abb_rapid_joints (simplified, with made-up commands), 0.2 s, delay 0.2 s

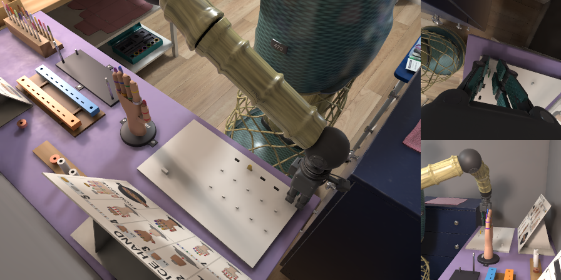R joints 114 -7 69 99 -68 -64 6, 522 319 864, 0 1 -100, 100 3 0, 18. Torso joints 550. Camera 952 375 1628, -44 -37 -82, -67 74 2
MoveAbsJ [113.7,-7.3,69.1,99.4,-68.5,-64.0,5.5], v10, fine, tool0;
g_MoveTo 18.0;
Set_torso [550.3];

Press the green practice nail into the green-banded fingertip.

MoveAbsJ [113.0,-7.2,69.1,99.5,-69.2,-64.0,5.9], v20, fine, tool0;
Set_torso [551.6];
